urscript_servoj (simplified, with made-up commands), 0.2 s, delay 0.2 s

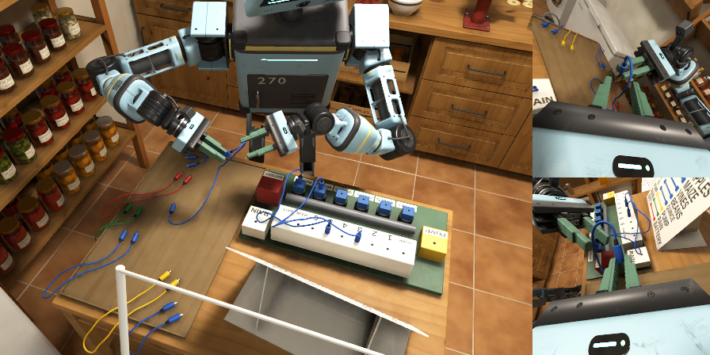R joints 95 69 -62 117 -64 49 -33, 491 -187 226, 28 81 -52, 95 -32 0, 13. L joints 77 18 -55 117 -131 45 45, 470 -120 235, 34 -92 -20, -75 -39 54, 34. Torso joints 419. Base. Camera 1311 -75 1023, -68 0 -73, 0 100 1
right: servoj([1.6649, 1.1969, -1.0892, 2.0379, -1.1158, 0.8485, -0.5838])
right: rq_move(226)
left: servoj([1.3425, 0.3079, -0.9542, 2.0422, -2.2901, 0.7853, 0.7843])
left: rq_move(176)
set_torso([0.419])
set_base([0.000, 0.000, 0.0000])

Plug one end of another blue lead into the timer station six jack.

right: servoj([1.6638, 1.1973, -1.0888, 2.0375, -1.1145, 0.8480, -0.5855])
right: rq_move(255)
left: servoj([1.3378, 0.2878, -0.9538, 2.0266, -2.3075, 0.7810, 0.7900])
set_base([0.000, 0.000, -0.0004])
